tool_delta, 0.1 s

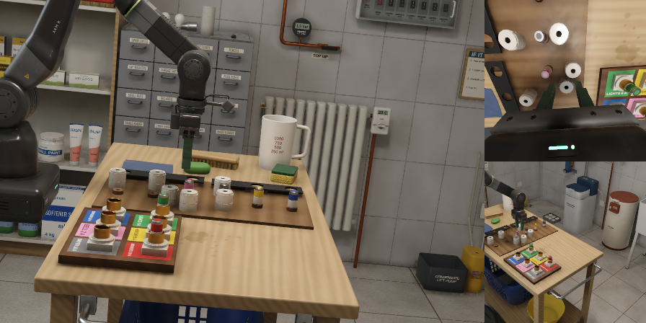R -83 478 1854, 0 100 -1, 5 -1 -100, 40. Base. Camera 1447, 3 24 97, 99 -10 0

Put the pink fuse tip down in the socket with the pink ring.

R509462518501500500500 B500500500
